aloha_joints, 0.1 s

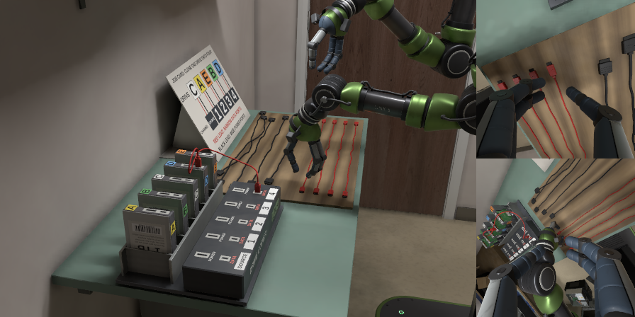R joints -24 0 132 26 -74 154, 468 27 323, 27 27 -92, -52 -77 -38, 31, tips 0 -25 145, 12 23 147, -12 24 146. L joints -12 -5 99 7 -58 164, 483 130 62, -2 6 -100, 90 -43 -5, 32, tips 0 25 146, 12 -24 147, -12 -24 146. Torso joints 785. Base. Camera 319 1389 690, 24 -87 -43, -97 -26 -2
[-0.213, -0.082, 1.730, 0.125, -1.004, 2.866, 0.25, 0.000, 0.025, 0.146, 0.012, -0.024, 0.147, -0.012, -0.024, 0.146, -0.427, 0.002, 2.301, 0.447, -1.297, 2.696, 0.25, 0.000, -0.025, 0.145, 0.012, 0.023, 0.147, -0.012, 0.024, 0.146, 0.785, 0.000, 0.000, 0.000]

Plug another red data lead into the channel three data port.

[-0.213, -0.082, 1.729, 0.124, -1.004, 2.866, 0.11, 0.000, 0.017, 0.146, 0.012, -0.008, 0.147, -0.012, -0.016, 0.146, -0.427, 0.003, 2.301, 0.447, -1.297, 2.696, 0.25, 0.000, -0.025, 0.146, 0.012, 0.024, 0.147, -0.012, 0.024, 0.147, 0.785, 0.000, 0.000, 0.000]
